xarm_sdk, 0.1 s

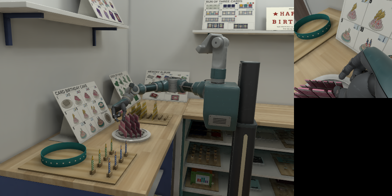R 566 31 91, -37 58 -72, 88 48 -6, 6, tips 15 32 124, 16 61 125, 7 44 72, -10 41 64, -22 40 57. Base. Camera 84 1333 504, 24 -95 -20, -97 -25 2
arm.set_servo_cartesian([566.4, 30.7, 90.9, -175.2, -43.4, 115.1])
arm.set_gripper_position(52)
arm.move_thumb(14.9, 31.6, 124.4)
arm.move_index(15.5, 61.1, 125.1)
arm.move_middle(6.7, 43.9, 72.2)
arm.move_ring(-10.2, 40.5, 63.6)
arm.move_little(-21.9, 40.1, 57.2)
base.move(0.0, 0.0, 0.0)

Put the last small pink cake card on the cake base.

arm.set_servo_cartesian([569.1, 26.0, 96.4, -175.2, -43.4, 115.2])
arm.set_gripper_position(40)
arm.move_thumb(14.9, 32.9, 124.3)
arm.move_index(15.4, 61.2, 125.1)
arm.move_middle(6.7, 43.9, 73.4)
arm.move_ring(-10.2, 40.6, 65.0)
arm.move_little(-21.8, 40.1, 58.7)
base.move(-0.1, 0.0, 0.0)
